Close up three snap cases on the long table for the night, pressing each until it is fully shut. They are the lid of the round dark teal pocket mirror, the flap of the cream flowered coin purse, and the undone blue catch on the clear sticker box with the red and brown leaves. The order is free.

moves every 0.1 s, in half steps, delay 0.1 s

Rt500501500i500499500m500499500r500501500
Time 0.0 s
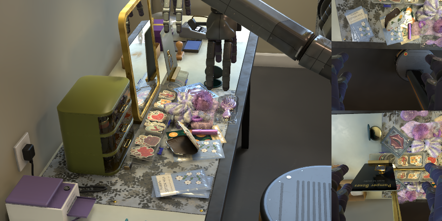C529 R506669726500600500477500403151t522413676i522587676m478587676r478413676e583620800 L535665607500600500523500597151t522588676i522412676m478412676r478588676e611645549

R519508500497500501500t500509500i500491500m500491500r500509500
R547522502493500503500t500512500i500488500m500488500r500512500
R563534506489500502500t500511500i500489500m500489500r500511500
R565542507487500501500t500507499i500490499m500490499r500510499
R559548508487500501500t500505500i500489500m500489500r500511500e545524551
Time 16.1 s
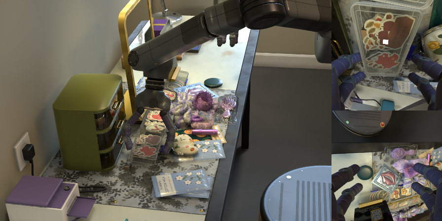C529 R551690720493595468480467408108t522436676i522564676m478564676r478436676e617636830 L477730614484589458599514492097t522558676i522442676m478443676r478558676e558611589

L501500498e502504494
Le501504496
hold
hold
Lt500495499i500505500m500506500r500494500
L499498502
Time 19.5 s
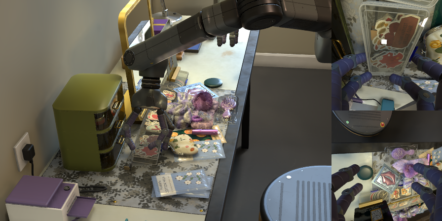C529 R551690720493595468480467408108t522436676i522564676m478564676r478436676e617636830 L476729614488589457599511494087t523558676i522452676m478458676r478516669e557612591

Lt499505500m500488500r500526506
L500500500t499501500i500495500r500532506
Lt500496500r500524503
Lt500494500r500514501
Lt500493500r500507500
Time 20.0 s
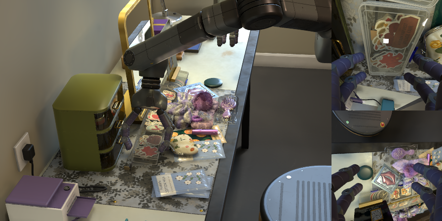C529 R551690720493595468480467408108t522436676i522564676m478564676r478436676e617636830 L476729614488589457599511494096t522561676i522445676m478446676r478550676e557612591

hold
hold
hold
L503482499
L508462498
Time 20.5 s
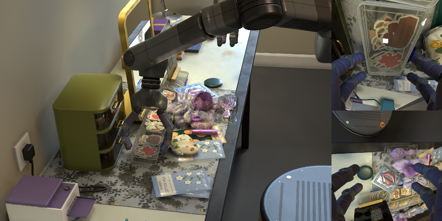C529 R551690720493595468480467408108t522436676i522564676m478564676r478436676e617636830 L476729614488589457599511494091t522556676i522445676m478446676r478554676e557612591

L518442495
L531430489
L542422484e551478455
L551420481
L559424479
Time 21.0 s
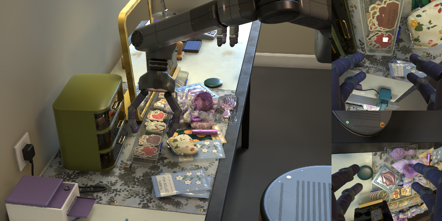C529 R551690720493595468480467408108t522436676i522564676m478564676r478436676e617636830 L484711611487589457599511493091t522555676i522445676m478446676r478555676e566606582

L564426480
L566428479
L563436481
L539462488
L513488494
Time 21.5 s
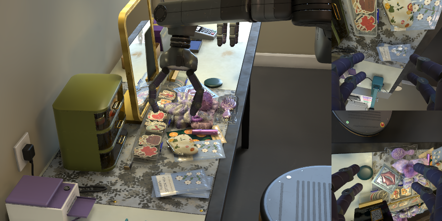C529 R551690720493595468480467408108t522436676i522564676m478564676r478436676e617636830 L501692606486590458599512493091t522555676i522445676m478446676r478555676e586605567

L501502498498498496500
hold
hold
L500498500
hold
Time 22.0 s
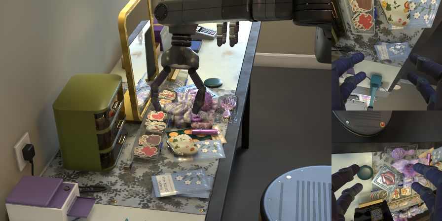C529 R551690720493595468480467408108t522436676i522564676m478564676r478436676e617636830 L501692606488589457599510494091t522555676i522445676m478446676r478555676e586605567

hold
L500500500
hold
hold
hold
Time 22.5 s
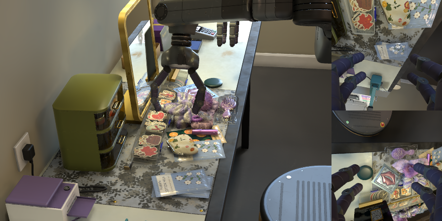C529 R551690720493595468480467408108t522436676i522564676m478564676r478436676e617636830 L501692606488589457599510494091t522555676i522445676m478446676r478555676e586605567

hold
hold
hold
hold
hold
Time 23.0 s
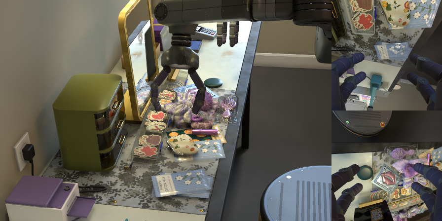C529 R551690720493595468480467408108t522436676i522564676m478564676r478436676e617636830 L501692606488589457599510494091t522555676i522445676m478446676r478555676e586605567

done
